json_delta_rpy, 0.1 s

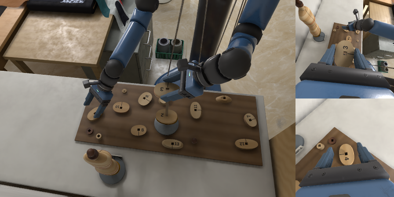R 684 -249 66, 69 -25 -68, -33 -94 0, 73. L 571 67 317, 26 -68 -68, -93 -37 0, 57. Base. Camera 883 218 891, -39 -29 -88, -50 86 -6

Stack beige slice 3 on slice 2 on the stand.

{"left": {"position": {"x": 0.3, "y": 0.0, "z": -4.5}, "grip": 0.52}}
